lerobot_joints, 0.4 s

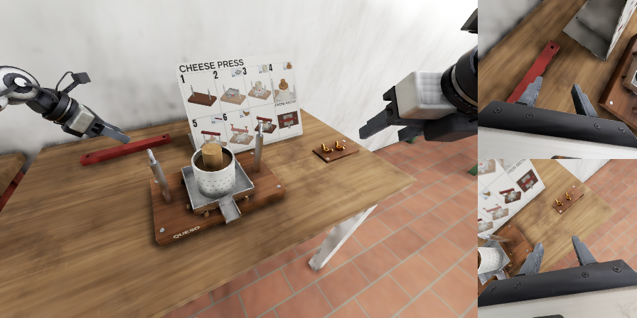R joints 86 59 -53 132 -103 104 65, 410 -220 225, 57 1 -82, 1 -100 0, 56. L joints 77 77 -72 89 -77 63 -28, 521 396 109, 48 -35 -80, -59 -81 0, 58. Torso joints 310. Base. Head 6 41. Camera 124 9 392, 75 8 -66, 10 -99 0
{"right_j1.pos": 85.9, "right_j2.pos": 58.6, "right_j3.pos": -52.9, "right_j4.pos": 132.2, "right_j5.pos": -102.8, "right_j6.pos": 104.0, "right_j7.pos": 65.2, "right_grip.pos": 51, "left_j1.pos": 76.8, "left_j2.pos": 76.7, "left_j3.pos": -71.6, "left_j4.pos": 88.7, "left_j5.pos": -76.6, "left_j6.pos": 62.6, "left_j7.pos": -27.9, "left_grip.pos": 53, "t1.pos": 310.3, "forward.pos": 0.0, "left.pos": 0.0, "turn_left.pos": 0.0, "pan.pos": 5.8, "tilt.pos": 41.0}

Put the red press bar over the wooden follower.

{"right_j1.pos": 85.9, "right_j2.pos": 58.6, "right_j3.pos": -53.0, "right_j4.pos": 132.2, "right_j5.pos": -102.8, "right_j6.pos": 104.0, "right_j7.pos": 65.1, "right_grip.pos": 51, "left_j1.pos": 74.6, "left_j2.pos": 62.7, "left_j3.pos": -69.6, "left_j4.pos": 53.4, "left_j5.pos": -65.2, "left_j6.pos": 74.8, "left_j7.pos": -67.2, "left_grip.pos": 53, "t1.pos": 310.3, "forward.pos": -0.1, "left.pos": 0.0, "turn_left.pos": 0.0, "pan.pos": 5.7, "tilt.pos": 41.0}
